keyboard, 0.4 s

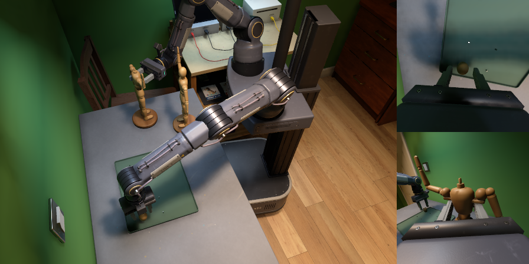R -261 842 981, -63 -2 -78, -78 1 63, 47. L -210 1035 480, 0 100 0, 89 0 46, 50. Base. Camera 1088, 0 77 64, 100 1 0

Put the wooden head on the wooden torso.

R> x10 L> f21
